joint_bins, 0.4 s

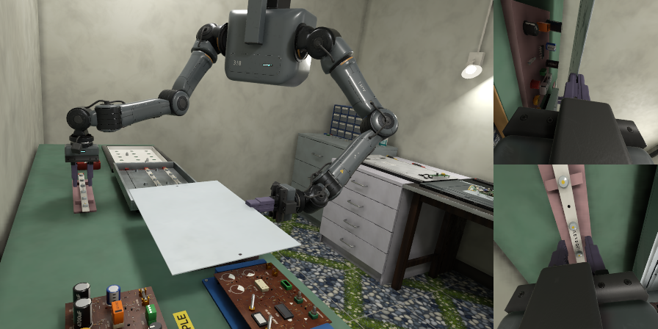R joints 34 -2 4 52 43 -85 76, 592 -295 46, 0 1 -100, -86 50 0, 32. L joints -7 46 -39 85 23 30 132, 481 276 103, 87 -50 0, 0 0 100, 1. Torso joints 531. Base. Camera 1191 663 414, -84 -49 -24, -52 84 11

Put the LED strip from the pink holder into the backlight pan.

130 125 136 118 121 139 130 88 128 128 128 128 128 128 128 0 128 128 128 128
